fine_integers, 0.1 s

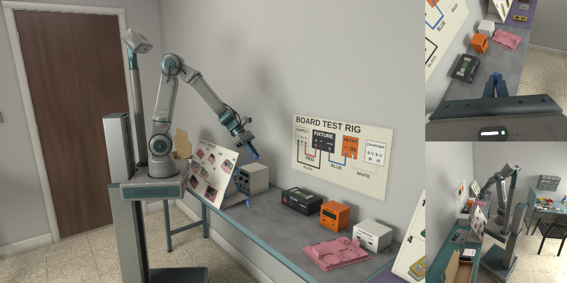R 513 -128 304, 54 -39 -75, -59 -80 0, 7. Base. Camera 343 -1344 701, -2 97 -26, 100 1 -4
51279,-12825,30418,26106,-8606,9937,676,0,0,0

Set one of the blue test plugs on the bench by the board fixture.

50463,-14333,26821,26421,-8193,9864,45,-1,0,3
